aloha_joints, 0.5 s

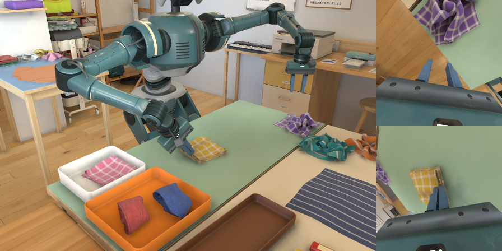R joints 39 82 -59 110 -70 54 26, 383 -298 30, 12 57 -81, -19 -79 -58, 2. L joints 114 54 -123 100 103 -75 -11, 468 295 119, -1 0 -100, -77 -63 1, 35. Torso joints 293. Base. Camera 1028 -982 565, -62 66 -42, 73 69 -1
[1.996, 0.935, -2.148, 1.737, 1.793, -1.313, -0.186, 0.31, 0.673, 1.429, -1.025, 1.918, -1.215, 0.943, 0.446, 0.02, 0.293, 0.000, 0.000, 0.000]

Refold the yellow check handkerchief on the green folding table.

[1.996, 0.935, -2.148, 1.737, 1.793, -1.313, -0.186, 0.31, 0.637, 1.449, -1.034, 1.905, -1.158, 0.885, 0.381, 0.00, 0.293, 0.000, 0.000, 0.000]
